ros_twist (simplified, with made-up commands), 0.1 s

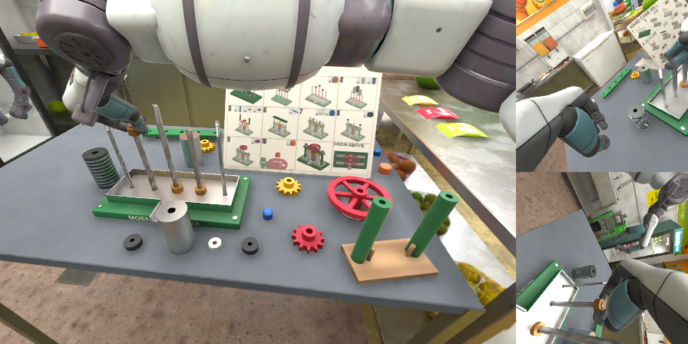R 674 327 200, 60 -7 -79, 11 99 0, 10, tips 22 37 153, 23 80 155, 9 56 79. L 672 602 214, 0 1 -100, -97 26 0, 12, tips 21 -41 153, 30 -74 154, 6 -74 154. Base. Head 8 36. Camera 278 11 397, 80 11 -59, 13 -99 0

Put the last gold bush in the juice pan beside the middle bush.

right_twist: {linear: {x: 0.001, y: 0.003, z: -0.056}, angular: {x: -0.05, y: -0.48, z: 0.00}}
right_gripper: {position: 0.000}
right_thumb: {thumb_x: 0.000, thumb_y: 0.000, thumb_z: 0.000}
right_index: {index_x: 0.000, index_y: 0.000, index_z: 0.000}
right_middle: {middle_x: 0.000, middle_y: 0.000, middle_z: 0.000}
left_twist: {linear: {x: 0.000, y: 0.000, z: 0.000}, angular: {x: 0.00, y: 0.00, z: 0.00}}
left_gripper: {position: 0.012}
left_thumb: {thumb_x: 0.000, thumb_y: 0.000, thumb_z: 0.000}
left_index: {index_x: 0.000, index_y: 0.000, index_z: 0.000}
left_middle: {middle_x: 0.000, middle_y: 0.000, middle_z: 0.000}
cmd_vel: {linear: {x: 0.000, y: 0.000}, angular: {z: 0.00}}
head: {pan: 0.00, tilt: 0.00}
